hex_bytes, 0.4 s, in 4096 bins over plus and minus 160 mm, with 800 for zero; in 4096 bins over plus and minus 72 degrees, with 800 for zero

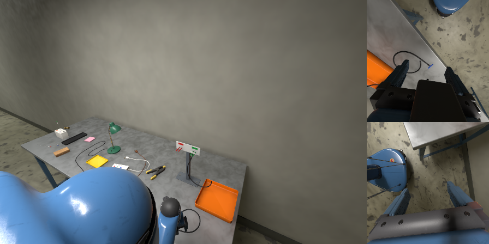R 303 778 193, -3 98 20, 59 -15 80, 94. L -42 779 380, 3 99 14, -97 6 -22, 94. Camera 1760, 0 46 89, 100 0 0

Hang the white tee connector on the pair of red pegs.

8008008008008008000007807C473E8307AD735131
